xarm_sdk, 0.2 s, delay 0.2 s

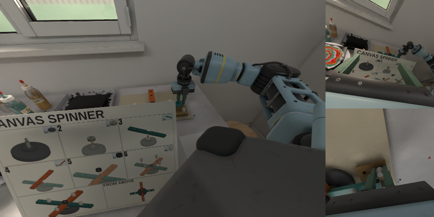R 476 -460 43, 0 0 -100, -57 -82 0, 19. L 432 125 351, 57 -72 -39, -70 -68 21, 110. Base. Head -43 43. Camera 200 -57 432, 53 -51 -68, -69 -73 0
right.set_servo_cartesian([476.2, -460.0, 43.0, 179.9, 0.2, -34.8])
right.set_gripper_position(150)
left.set_servo_cartesian([432.0, 125.4, 350.8, 152.3, -63.5, -21.0])
left.set_gripper_position(850)
base.move(0.0, 0.0, 0.0)
head.move(-43.5, 42.6)

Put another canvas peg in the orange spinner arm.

right.set_servo_cartesian([490.7, -453.6, 72.2, 179.9, 0.2, -34.9])
right.set_gripper_position(3)
left.set_servo_cartesian([431.9, 125.6, 350.9, 152.3, -63.5, -20.9])
base.move(-0.1, 0.0, 0.0)
